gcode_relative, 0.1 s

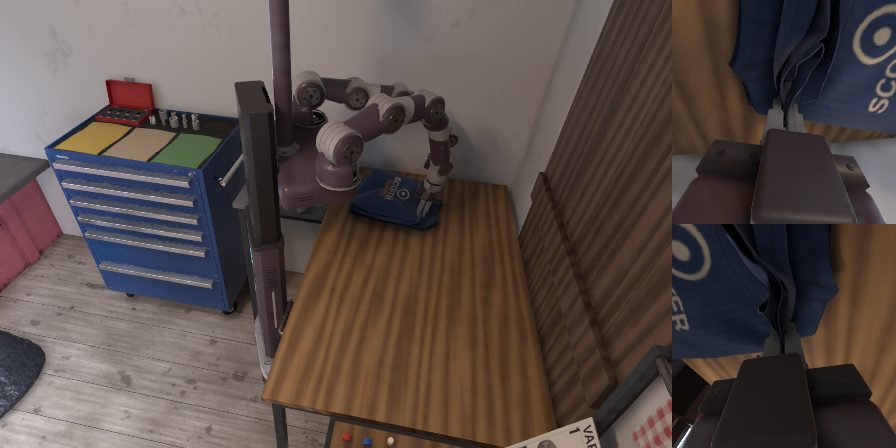R 450 -28 871, -13 9 -99, 83 -53 -16, 9. L 565 147 873, -14 9 -99, -83 53 17, 9. Base. Camera -243 -1175 1865, 23 74 -64, 96 -27 3

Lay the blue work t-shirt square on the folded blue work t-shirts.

T1 G91 G1 X2.6 Y-1.7 Z0.5 A-0.4 B-0.6 C0.0 S28.4
T2 G91 G1 X2.6 Y-1.2 Z0.4 A-0.5 B-0.6 C0.0 S27.1
